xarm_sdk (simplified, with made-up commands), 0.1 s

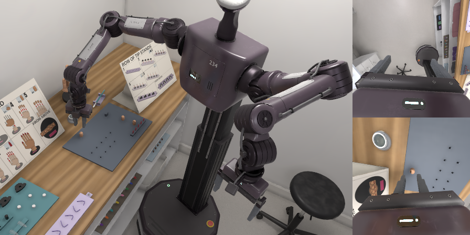R 415 -435 929, -1 0 -100, -57 82 0, 30. L 473 412 1324, 0 0 -100, 0 -100 0, 110. Base. Camera 1032 569 2064, -60 -44 -66, -69 71 15
right.set_servo_cartesian([414.8, -434.8, 929.0, 179.7, -0.3, -145.3])
right.set_gripper_position(233)
left.set_servo_cartesian([472.7, 411.6, 1324.5, 179.9, 0.1, 0.0])
left.set_gripper_position(850)
base.move(0.0, 0.0, 0.0)

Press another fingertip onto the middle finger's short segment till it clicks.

right.set_servo_cartesian([414.0, -429.0, 915.7, 179.8, -0.1, -145.1])
left.set_servo_cartesian([472.7, 411.5, 1324.5, 179.9, 0.0, 0.0])
